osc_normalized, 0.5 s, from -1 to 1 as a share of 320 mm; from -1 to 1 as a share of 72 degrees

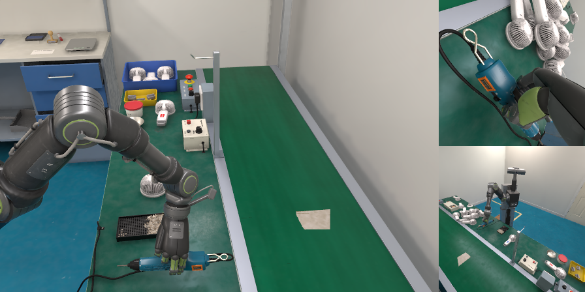R 250 -427 75, 12 30 -94, -85 -46 -26, 30, tips 18 37 111, 26 84 113, 8 82 114, -12 38 82, -26 45 52. Camera -324 -798 856, 77 33 -55, 40 -92 0

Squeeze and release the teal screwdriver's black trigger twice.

[0.000, 0.000, 0.000, 0.000, 0.000, 0.000, 0.64, 0.000, 0.000, 0.000, 0.000, 0.000, 0.000, 0.000, 0.000, 0.000, 0.000, 0.022, 0.028, 0.000, 0.000, 0.000]
